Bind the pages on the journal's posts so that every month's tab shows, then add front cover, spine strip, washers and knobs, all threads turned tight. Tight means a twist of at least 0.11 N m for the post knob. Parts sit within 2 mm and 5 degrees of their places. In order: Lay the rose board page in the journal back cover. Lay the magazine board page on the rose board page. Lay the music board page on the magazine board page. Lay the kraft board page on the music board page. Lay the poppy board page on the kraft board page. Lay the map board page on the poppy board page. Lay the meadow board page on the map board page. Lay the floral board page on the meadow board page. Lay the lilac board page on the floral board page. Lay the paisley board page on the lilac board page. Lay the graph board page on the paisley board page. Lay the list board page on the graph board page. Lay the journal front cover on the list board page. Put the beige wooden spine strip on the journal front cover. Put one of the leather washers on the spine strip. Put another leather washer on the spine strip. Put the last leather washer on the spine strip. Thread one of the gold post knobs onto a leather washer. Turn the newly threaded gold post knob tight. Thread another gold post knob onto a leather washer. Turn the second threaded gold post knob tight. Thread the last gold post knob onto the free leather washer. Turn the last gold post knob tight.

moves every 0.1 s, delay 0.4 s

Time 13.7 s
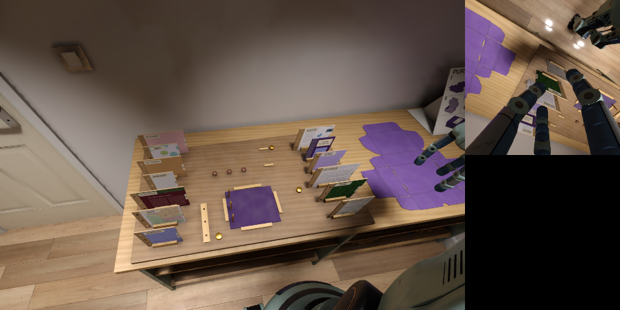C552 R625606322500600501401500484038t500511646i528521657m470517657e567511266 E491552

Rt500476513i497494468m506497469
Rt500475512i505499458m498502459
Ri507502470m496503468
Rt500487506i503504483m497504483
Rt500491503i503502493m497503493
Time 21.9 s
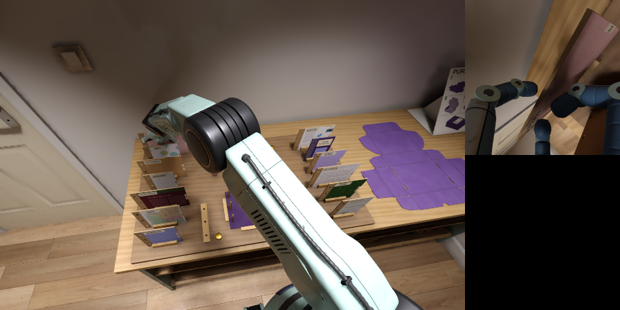C552 R428661402470579553498555417017t500488641i516510608m484510608e497569312 E491552

Rt500520480
Rt500520479
Rt500520479
hold
hold
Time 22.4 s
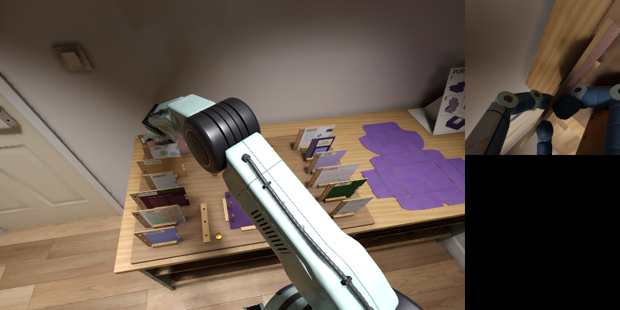C552 R428661402470579554498556417018t500510632i516512607m484512607e497569312 E491552

R500499498503501500500
R500496499508502501500
R500493498509502501500
R500491498508502501500
R501490498509502501500
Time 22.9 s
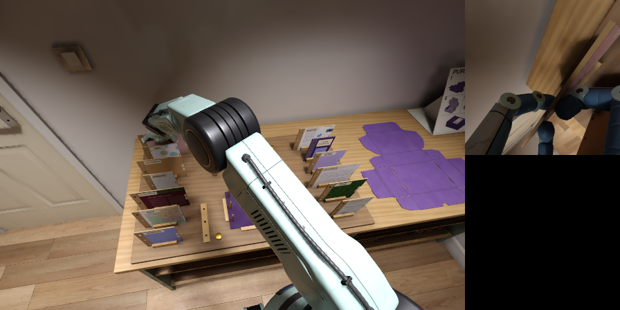C552 R428660403470578555497557418020t500512633i516514608m484514607e497569312 E491552

R502490498510503501500
R502486499512504502500
R503483501513504502500
R514484505506505499500
R529488510496506495500
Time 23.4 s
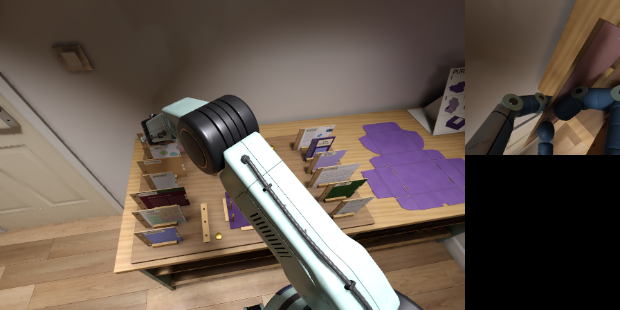C552 R428656403472566569493571430021t500515631i516513607m484513607e496565309 E491552

R542492513491506493500
R549496513490505493500
R552499511490505493500
R553502507489505494500
R552503500488505494500
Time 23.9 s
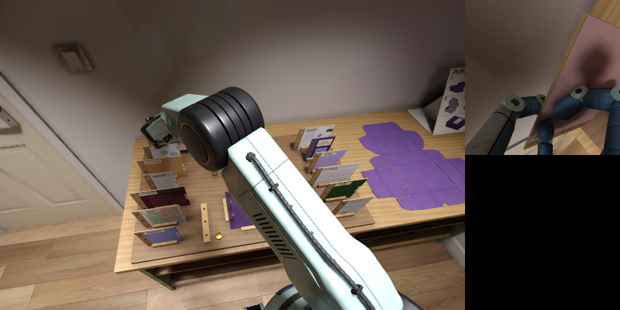C552 R437649407480561577489577437022t500517629i516513607m484513607e497560308 E491552

R552504492486504493500
R545505481484504494500
R539506472482504496500
R533506467480503498500
R530506465480503499500
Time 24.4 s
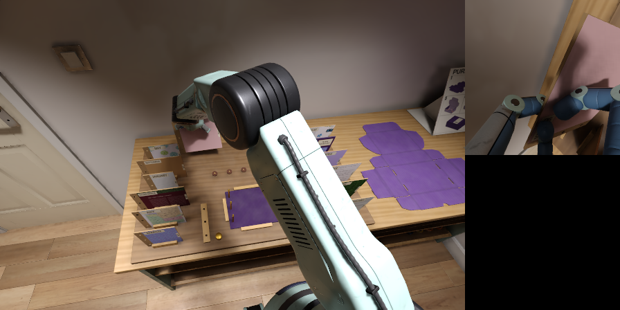C552 R466650410495577564491564423022t500517629i516513607m484513607e509553311 E491552

R526506464480502499500
R525506464480502499500
R524508464480501500500
R524508464480501501500
R525510464480501501500
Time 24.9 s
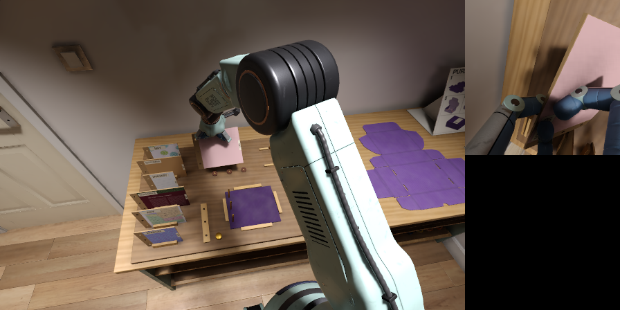C552 R485653394502593536489536407022t500517629i516513607m484513607e518544310 E491552

R525512465480500501500
R525514464480500501500
R525515465480500502500
R525517466480500502500
R523518470480500502500
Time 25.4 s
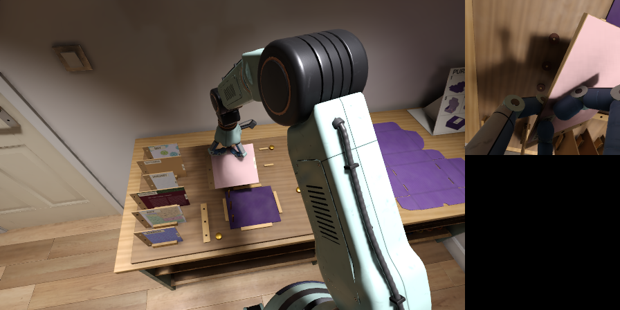C552 R499658374500600501487501401022t500517629i516513607m484513607e525541311 E491552

R520518473480500502500
R517518478482500503500
R511520486487500503500
R505519495493500501500
R501512498497500500500
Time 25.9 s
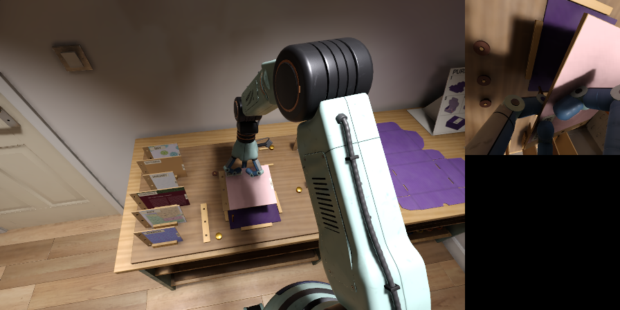C552 R511667355497594466488466407022t500517629i516513607m484513607e531546317 E491552

hold
R500500500
hold
hold
R500502501
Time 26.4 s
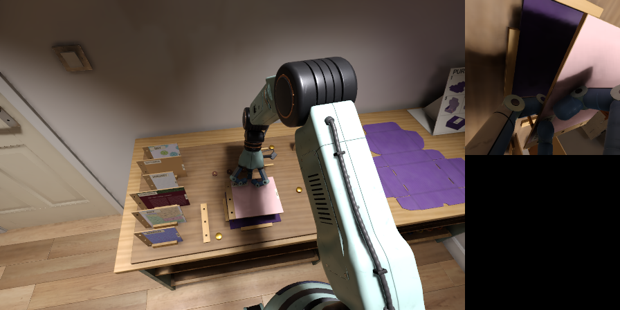C552 R515675349494587451489450414022t500517629i516513607m484513607e534556324 E491552

R500505501501499500500
R501506502
R501505502
R500505501501499500500
R500505501
R500505501
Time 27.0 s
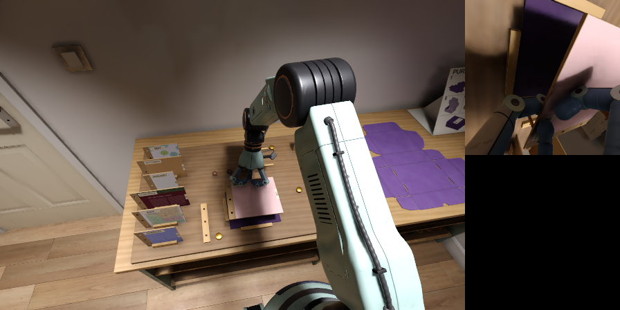C552 R515676350494587451490451413022t500517629i516513607m484513607e534557324 E491552

R501505501
R501505500
R501504500
R500503500
R500502501
